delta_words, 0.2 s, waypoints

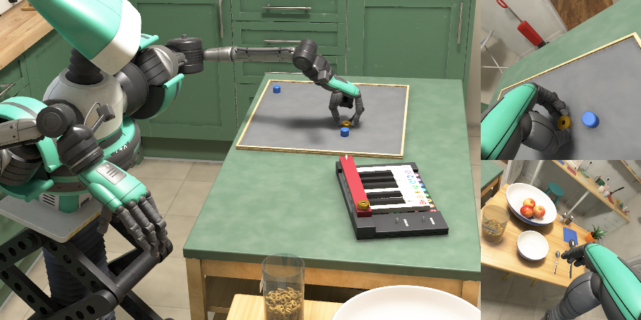R -207 696 1098, 1 100 0, 89 -1 -45, 96, tips 15 -12 123, 21 106 124, 4 106 125, -13 107 122, -28 104 102. L 240 891 1921, 0 100 0, -98 0 -19, 17, tips 14 -31 124, 24 -63 126, 6 -62 124, -10 -40 59, -21 -40 53. Base. Camera 915, -2 46 89, 100 4 0

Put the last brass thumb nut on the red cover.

R right 0t500500500 L left 1 up 27 near 7 ccw 2 close 15t504482494i497511496m500507497r500499498l500499498 B500500500
